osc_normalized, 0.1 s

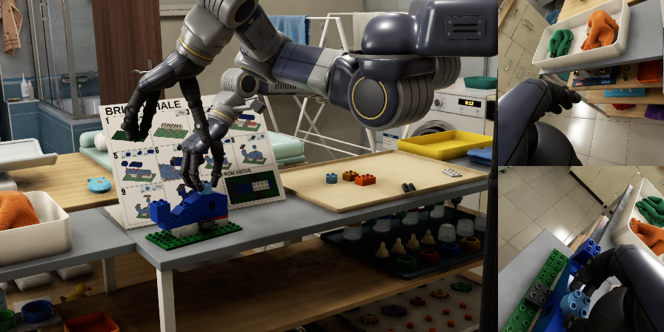R 517 10 111, 0 0 -100, 49 87 0, 25, tips 15 26 124, 25 66 125, 5 68 125, -10 43 56, -22 42 51. L 400 333 292, 0 0 -100, -100 0 0, 96, tips 15 12 123, 21 -106 124, 4 -106 125, -13 -107 122, -28 -104 102. Base. Camera -101 1174 487, 39 -89 -25, -92 -40 -3

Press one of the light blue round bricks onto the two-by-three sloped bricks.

[0.001, 0.001, 0.010, 0.000, 0.000, 0.000, 0.39, 0.000, -0.010, 0.001, 0.001, 0.012, 0.001, 0.000, 0.012, 0.001, 0.000, 0.000, 0.000, 0.000, 0.000, 0.000, 0.000, 0.000, 0.000, 0.000, 0.000, 0.000, -1.00, 0.000, 0.000, 0.000, 0.000, 0.000, 0.000, 0.000, 0.000, 0.000, 0.000, 0.000, 0.000, 0.000, 0.000, 0.000, 0.000, 0.000, 0.000]
